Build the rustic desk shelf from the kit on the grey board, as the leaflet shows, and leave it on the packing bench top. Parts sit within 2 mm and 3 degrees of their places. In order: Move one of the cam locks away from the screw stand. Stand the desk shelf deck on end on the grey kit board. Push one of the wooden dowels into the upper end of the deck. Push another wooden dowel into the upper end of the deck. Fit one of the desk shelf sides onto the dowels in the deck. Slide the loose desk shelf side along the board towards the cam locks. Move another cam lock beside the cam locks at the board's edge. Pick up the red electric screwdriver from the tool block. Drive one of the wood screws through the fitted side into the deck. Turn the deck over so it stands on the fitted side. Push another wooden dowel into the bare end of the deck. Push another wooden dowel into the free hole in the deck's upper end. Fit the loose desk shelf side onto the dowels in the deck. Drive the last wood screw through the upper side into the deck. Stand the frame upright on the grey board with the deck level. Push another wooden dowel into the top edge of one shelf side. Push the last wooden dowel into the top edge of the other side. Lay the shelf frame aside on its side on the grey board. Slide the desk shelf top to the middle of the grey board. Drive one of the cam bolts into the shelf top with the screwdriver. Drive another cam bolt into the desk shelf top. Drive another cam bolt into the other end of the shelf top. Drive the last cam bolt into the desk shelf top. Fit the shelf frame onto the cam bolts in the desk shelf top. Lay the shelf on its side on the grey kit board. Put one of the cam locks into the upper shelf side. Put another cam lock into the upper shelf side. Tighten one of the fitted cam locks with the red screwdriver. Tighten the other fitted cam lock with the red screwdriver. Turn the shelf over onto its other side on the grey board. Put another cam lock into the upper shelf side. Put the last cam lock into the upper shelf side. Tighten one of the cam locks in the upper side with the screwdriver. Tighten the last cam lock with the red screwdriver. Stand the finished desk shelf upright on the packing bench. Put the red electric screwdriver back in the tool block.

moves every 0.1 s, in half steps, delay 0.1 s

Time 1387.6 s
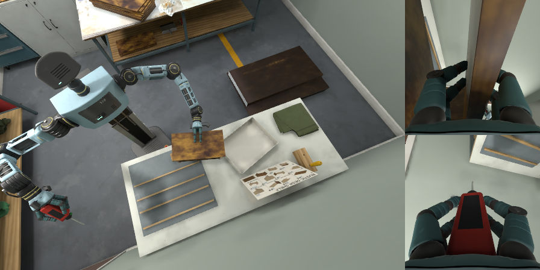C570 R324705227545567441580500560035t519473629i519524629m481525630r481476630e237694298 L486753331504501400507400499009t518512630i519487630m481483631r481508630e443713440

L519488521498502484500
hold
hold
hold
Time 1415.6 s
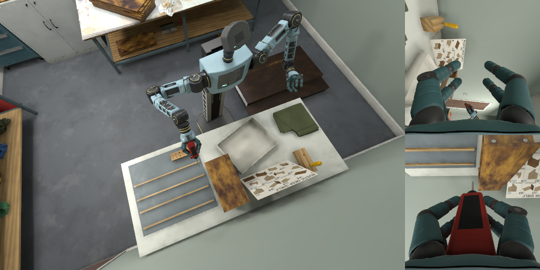C570 R486730305529567432592499539035t519473629i519524629m481525630r481476630e424719393 L663753433511499401517401503040t518528631i519472631m481471631r481528631e635685515

Ri502455470m502456474r502544472 B505521571
Ri502455470m502456474r502544472 B505522575
Ri502455470m502456474r502544472 B506522575
Ri502455470m502456474r502544472 B505521571
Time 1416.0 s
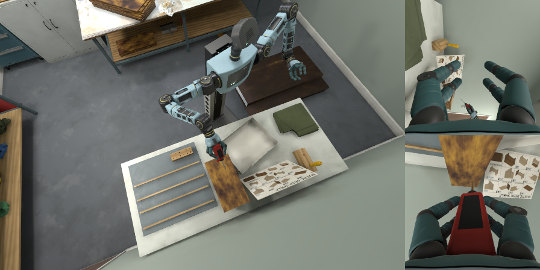C570 R528729303542567439582500557035t519473629i519524629m481525630r481476630e448719375 L675753463531498405516402507040t518528631i519472631m481471631r481528631e630685538

Ri502455470m502456474r502544472 B505518563
Ri502455470m502456474r502544472 B504515551
Ri502455470m502456474r502544472 B503511537
Ri502455470m502456474r502544472 B501506521
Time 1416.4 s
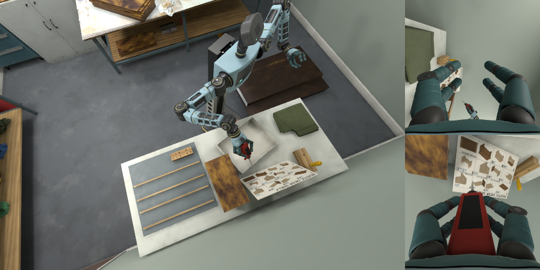C570 R561729306551567447572500570035t519473629i519524629m481525630r481476630e469719365 L680753489547498412515402510040t518528631i519472631m481471631r481528631e624685554

Ri502455470m502456474r502544472 B501502511
Ri502455470m502456474r502544472 B503502514
Ri502455470m502456474r502544472 B507506528
Ri502455470m502456474r502544472 B510509545
